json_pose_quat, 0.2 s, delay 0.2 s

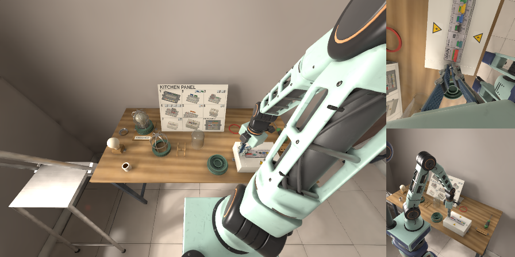R 332 -121 94, 0 0 -100, -90 -43 0, 7. Base. Head 0 50. Camera -3 135 687, 64 0 -77, 0 -100 0
{"arm": {"position": [0.332, -0.121, 0.094], "rotation": [0.002, 0.847, -0.532, 0.000], "gripper": 0.007}, "base": [0.000, 0.000, 0.000], "head": [-0.001, 0.878]}

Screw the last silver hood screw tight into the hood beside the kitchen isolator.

{"arm": {"position": [0.331, -0.120, 0.094], "rotation": [0.001, 0.583, -0.812, 0.000], "gripper": 0.017}}
